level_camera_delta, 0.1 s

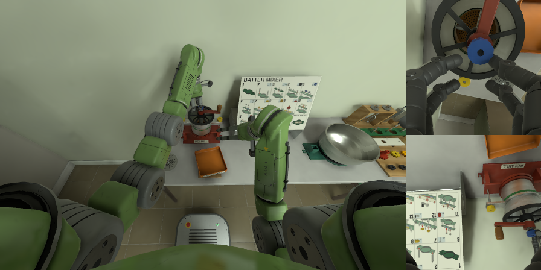R 171 489 345, -3 88 47, -100 -3 -1, 126, tips 18 -100 127, 18 103 128, -18 103 128, -18 -103 128. L -39 508 549, 1 100 0, 25 -1 -97, 31, tips 18 25 147, 18 -21 146, -18 -25 146, -18 25 147. Base. Head 0 55. Camera 800, 0 82 58, 100 0 0

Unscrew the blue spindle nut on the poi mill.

R503502503500500500500t500498499i500500500m500500500r500500500 L511503495500500500501t500499500i500498501m500501501r500500500 E500500
